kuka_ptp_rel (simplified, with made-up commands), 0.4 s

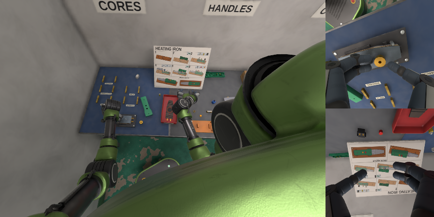R joints 13 -16 103 -63 -62 -36, 477 -430 150, 72 -39 -57, 46 89 -3, 53, tips 0 -36 133, 12 35 134, -12 35 134. L joints -22 16 69 -35 -66 -113, 575 79 54, -2 -3 -100, 81 59 -4, 31, tips 0 25 129, 12 -24 131, -12 -24 131. Torso joints 750. Base. Head -28 63. Camera 89 -31 945, 39 -21 -89, -48 -88 0

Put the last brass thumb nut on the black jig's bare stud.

R: PTP_REL {A1 0.00, A2 0.05, A3 -0.06, A4 0.00, A5 0.00, A6 -0.01}
R: GRIP(53.5)
L: PTP_REL {A1 -5.33, A2 -10.85, A3 13.11, A4 -10.41, A5 -2.88, A6 39.89}
L: GRIP(31.6)
